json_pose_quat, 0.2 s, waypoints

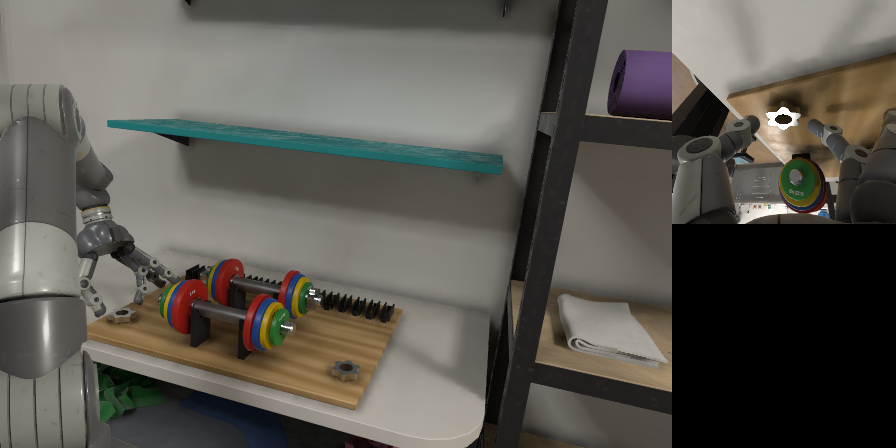R 478 295 58, -11 -41 -90, 96 -27 0, 65, tips 0 -45 176, 30 125 157, 0 43 178, -30 125 157. Base. Camera -299 -486 522, 91 34 -24, 37 -92 9
{"arm": {"position": [0.478, 0.295, 0.058], "rotation": [0.134, 0.777, 0.591, -0.173], "gripper": 0.065, "thumb": [0.000, -0.045, 0.176], "index": [0.030, 0.125, 0.157], "middle": [0.000, 0.043, 0.178], "ring": [-0.030, 0.125, 0.157]}, "base": [0.000, 0.000, 0.000]}

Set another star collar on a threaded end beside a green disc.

{"arm": {"position": [0.476, 0.289, 0.044], "rotation": [0.131, 0.771, 0.599, -0.170], "gripper": 0.063, "thumb": [0.000, -0.043, 0.176], "middle": [0.000, 0.041, 0.178]}}
